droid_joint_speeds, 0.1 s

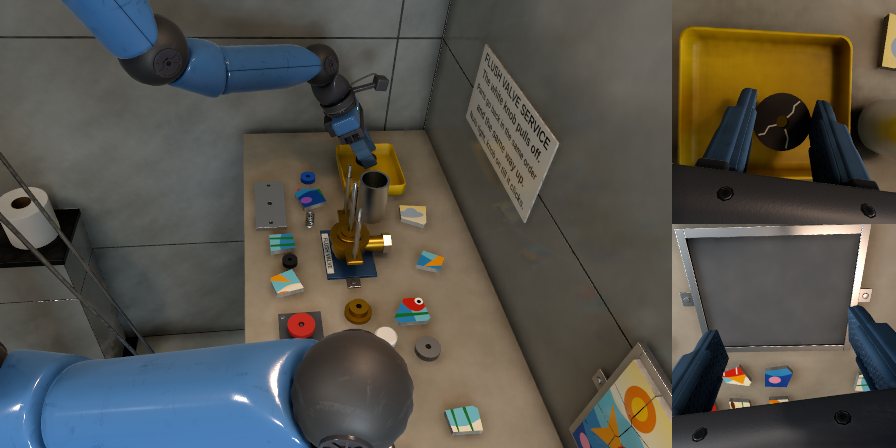R joints 24 -11 125 0 -114 -24, 328 -324 198, 0 0 -100, 0 100 0, 94. L joints 23 21 57 23 -56 131, 615 360 65, 48 -15 -87, -30 -96 0, 42. Torso joints 827. Base. Camera 253 -473 722, 25 68 -69, 96 -29 6

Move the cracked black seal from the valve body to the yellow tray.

[0.00, 0.00, 0.00, 0.00, 0.00, 0.00, 0.00, 0.00, 0.21, -0.71, 0.16, 0.45, -0.26, 0.66, 0.000, 0.000, 0.000, 0.00]
